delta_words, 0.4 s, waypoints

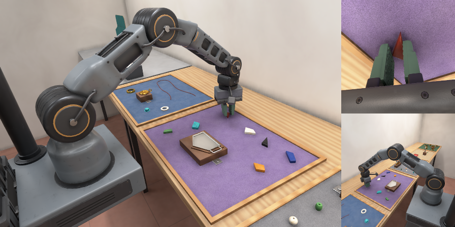R 180 458 822, 0 100 0, -100 0 -9, 17. Base. Camera 477, -5 47 88, 99 11 0

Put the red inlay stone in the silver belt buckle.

R left 8 up 35 near 18 ccw 4 close 4 B500500500
